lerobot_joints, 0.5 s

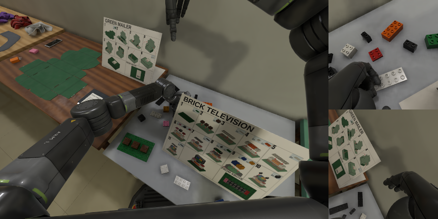R joints 110 22 -79 83 -108 91 -121, 559 -64 436, 0 0 -100, 100 0 0, 96, tips 15 -12 123, 21 106 124, 4 106 125, -13 107 122, -28 104 102. L joints 66 -1 -85 53 76 -56 20, 487 -122 18, -42 -5 -90, -73 61 31, 27, tips 16 -18 107, 16 -77 108, 6 -44 74, -10 -40 66, -21 -39 60. Torso joints 294. Base. Camera 88 -7 634, 58 -4 -81, -7 -100 0
{"right_j1.pos": 109.7, "right_j2.pos": 22.1, "right_j3.pos": -78.9, "right_j4.pos": 83.5, "right_j5.pos": -108.3, "right_j6.pos": 91.4, "right_j7.pos": -120.7, "right_grip.pos": 100, "right_thumb_x.pos": 14.9, "right_thumb_y.pos": -12.0, "right_thumb_z.pos": 123.1, "right_index_x.pos": 21.1, "right_index_y.pos": 105.6, "right_index_z.pos": 124.2, "right_middle_x.pos": 3.9, "right_middle_y.pos": 106.3, "right_middle_z.pos": 125.3, "right_ring_x.pos": -12.5, "right_ring_y.pos": 106.7, "right_ring_z.pos": 121.6, "right_little_x.pos": -28.2, "right_little_y.pos": 104.3, "right_little_z.pos": 102.2, "left_j1.pos": 66.2, "left_j2.pos": -1.2, "left_j3.pos": -84.9, "left_j4.pos": 52.9, "left_j5.pos": 75.9, "left_j6.pos": -55.8, "left_j7.pos": 19.8, "left_grip.pos": 29, "left_thumb_x.pos": 15.7, "left_thumb_y.pos": -17.8, "left_thumb_z.pos": 106.6, "left_index_x.pos": 16.0, "left_index_y.pos": -76.9, "left_index_z.pos": 107.9, "left_middle_x.pos": 5.9, "left_middle_y.pos": -43.6, "left_middle_z.pos": 74.1, "left_ring_x.pos": -10.0, "left_ring_y.pos": -40.1, "left_ring_z.pos": 65.9, "left_little_x.pos": -21.4, "left_little_y.pos": -39.1, "left_little_z.pos": 60.1, "t1.pos": 293.6, "forward.pos": 0.0, "left.pos": 0.0, "turn_left.pos": 0.0}

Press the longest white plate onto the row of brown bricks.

{"right_j1.pos": 109.8, "right_j2.pos": 22.1, "right_j3.pos": -78.9, "right_j4.pos": 83.5, "right_j5.pos": -108.3, "right_j6.pos": 91.4, "right_j7.pos": -120.7, "right_grip.pos": 100, "right_thumb_x.pos": 14.9, "right_thumb_y.pos": -12.0, "right_thumb_z.pos": 123.1, "right_index_x.pos": 21.1, "right_index_y.pos": 105.6, "right_index_z.pos": 124.3, "right_middle_x.pos": 3.9, "right_middle_y.pos": 106.3, "right_middle_z.pos": 125.3, "right_ring_x.pos": -12.6, "right_ring_y.pos": 106.7, "right_ring_z.pos": 121.6, "right_little_x.pos": -28.2, "right_little_y.pos": 104.3, "right_little_z.pos": 102.2, "left_j1.pos": 67.7, "left_j2.pos": -0.2, "left_j3.pos": -84.3, "left_j4.pos": 55.8, "left_j5.pos": 75.6, "left_j6.pos": -57.7, "left_j7.pos": 21.9, "left_grip.pos": 29, "left_thumb_x.pos": 15.8, "left_thumb_y.pos": -16.9, "left_thumb_z.pos": 106.5, "left_index_x.pos": 16.1, "left_index_y.pos": -76.1, "left_index_z.pos": 107.7, "left_middle_x.pos": 6.0, "left_middle_y.pos": -43.5, "left_middle_z.pos": 74.1, "left_ring_x.pos": -10.0, "left_ring_y.pos": -40.2, "left_ring_z.pos": 65.5, "left_little_x.pos": -21.0, "left_little_y.pos": -39.8, "left_little_z.pos": 59.6, "t1.pos": 293.6, "forward.pos": 0.0, "left.pos": 0.1, "turn_left.pos": 0.0}
